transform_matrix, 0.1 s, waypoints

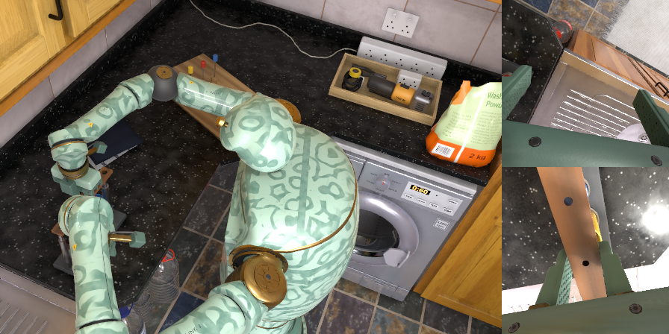R 524 -17 191, -1 -1 -100, -97 25 0, 29. L 377 239 296, 0 0 -100, 0 100 0, 110. Base. Camera 85 732 1256, 2 -67 -75, -99 -13 9
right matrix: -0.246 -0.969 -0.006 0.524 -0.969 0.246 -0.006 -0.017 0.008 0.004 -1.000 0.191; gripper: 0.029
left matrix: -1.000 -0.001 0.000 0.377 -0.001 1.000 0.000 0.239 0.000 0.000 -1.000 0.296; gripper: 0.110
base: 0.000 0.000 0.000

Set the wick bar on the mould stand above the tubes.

right matrix: -0.227 -0.974 -0.001 0.526 -0.974 0.227 -0.003 -0.017 0.003 0.000 -1.000 0.183; gripper: 0.019
left matrix: -1.000 -0.001 0.000 0.377 -0.001 1.000 -0.001 0.239 0.000 -0.001 -1.000 0.296
base: -0.001 0.001 0.000
